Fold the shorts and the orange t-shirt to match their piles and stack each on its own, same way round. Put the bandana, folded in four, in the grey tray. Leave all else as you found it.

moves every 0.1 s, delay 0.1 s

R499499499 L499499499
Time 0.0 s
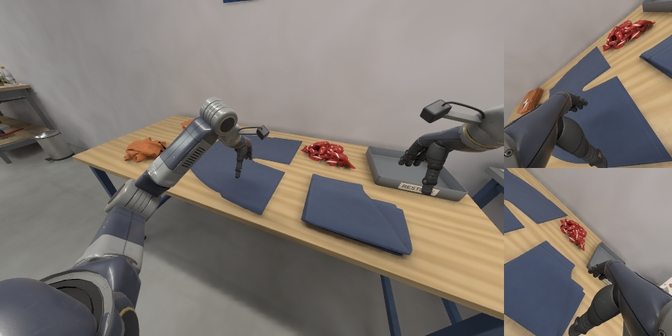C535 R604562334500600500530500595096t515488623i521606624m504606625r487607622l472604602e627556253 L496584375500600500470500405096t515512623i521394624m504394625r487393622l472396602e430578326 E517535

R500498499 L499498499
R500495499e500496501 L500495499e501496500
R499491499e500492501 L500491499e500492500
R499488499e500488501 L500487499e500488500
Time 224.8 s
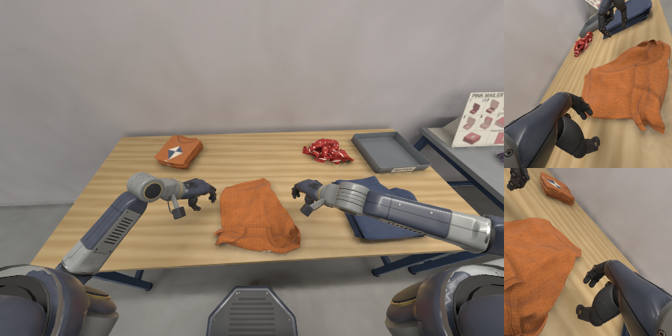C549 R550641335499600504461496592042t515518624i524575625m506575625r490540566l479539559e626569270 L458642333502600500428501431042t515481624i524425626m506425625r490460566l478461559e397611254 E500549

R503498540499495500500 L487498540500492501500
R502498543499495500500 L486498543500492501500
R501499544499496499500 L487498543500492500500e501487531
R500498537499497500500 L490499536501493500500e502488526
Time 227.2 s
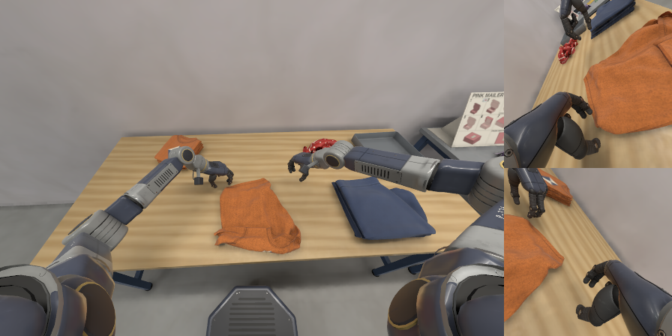C549 R551641366500600500450500587042t515518624i524575625m506575625r490540566l479539559e615559291 L470658365500600499408500460047t515484624i524422626m506422625r490460566l478461559e410604288 E500549

L506517498500505500500
L503509499501503500500
hold
hold
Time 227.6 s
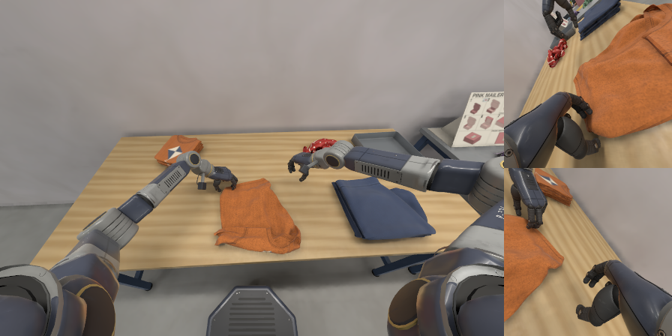C549 R551641366500600500450500587042t515518624i524575625m506575625r490540566l479539559e615559291 L473666365500600499405500469047t515484624i524422626m506422625r490460566l478461559e414606290 E500549

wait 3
L500500499
L500501499
L500502499
L500502499
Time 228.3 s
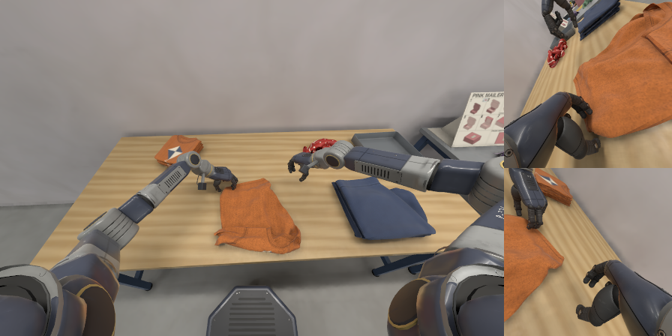C549 R551641366500600500450500587042t515518624i524575625m506575625r490540566l479539559e615559291 L473666365500600500405500469047t515484624i524422626m506422625r490460566l478461559e415606290 E500549

L500502498
L500502498
L499502499
L499502499
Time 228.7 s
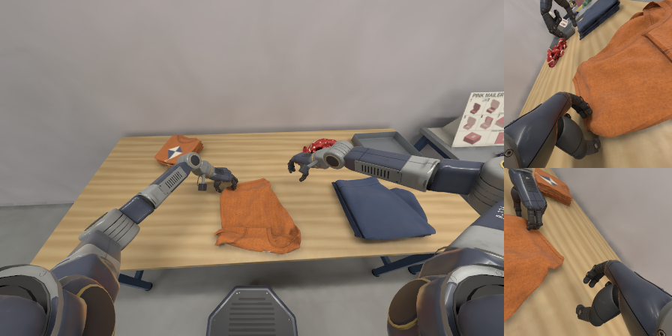C549 R551641366500600500450500587042t515518624i524575625m506575625r490540566l479539559e615559291 L473667365500600500405500469047t515484624i524422626m506422625r490460566l478461559e415607290 E500549

hold
hold
L500502499t500495500i500505500m500505500
R499499499 L501502499
L501502499t500495500i500505500m500505500
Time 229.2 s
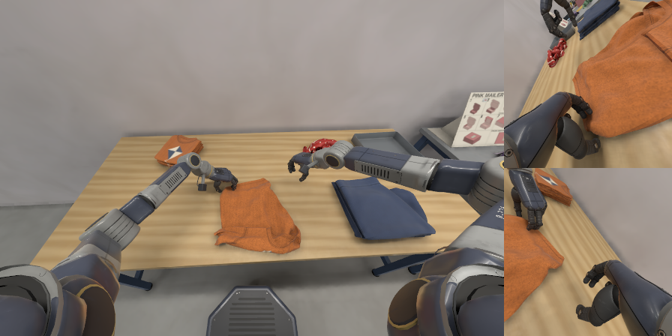C549 R551641366500600500450500587042t515518624i524575625m506575625r490540566l479539559e615559291 L473667365500600500405500469045t515483624i524423626m506423625r490460566l478461559e415607290 E500549

L501502499t500496500i500506500m500505500
L501502499t500496500m500505500
L501502499i500506500m500505500
L501502499t500496500i500506500m500505500
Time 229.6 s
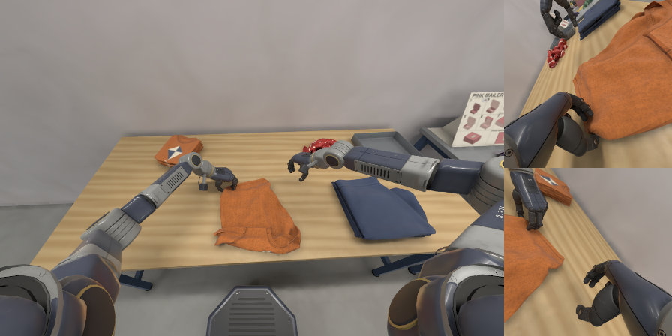C549 R551641366500600500450500587042t515518624i524575625m506575625r490540566l479539559e615559291 L474667365500600500405501469033t515477624i524429626m506430625r490460566l478461559e416607291 E500549

L500503500t500496500i500506500m500505500
L500503500t500496500i500506500m500505500
L500503499t500496500i499506500m500505500
L501503499t500496500i499506500m500505500
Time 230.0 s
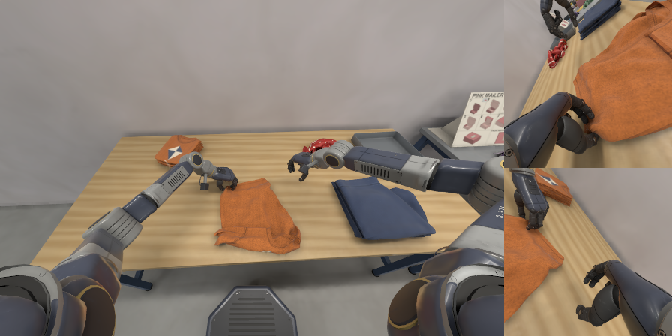C549 R551640366500600500450500587042t515518624i524575625m506575625r490540566l479539559e615559291 L475667366501600500405501469022t515473624i524435626m506436625r490460566l478461559e416607291 E500549

L501503499t500496500i500506500m500505500
L500502499t500496500i500506500m500505500
L500503499t500496500i500506500m500505500
L501503499t500495500i500507499m500505500
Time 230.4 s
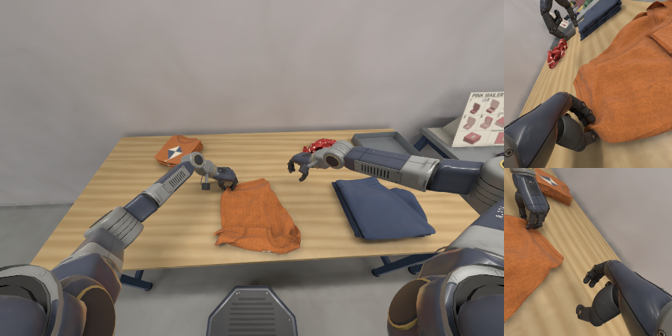C549 R551641366500600500450500587042t515518624i524575625m506575625r490540566l479539559e615559291 L476667366500600500405500469011t515468624i524442626m506443625r490460566l478461559e417607292 E500549

L501502499t499495500i500507499m500505500
L500502500t499495500i500506499m500505500
L501502500t500495500i500505499m500505500
Lt500493500m500505500
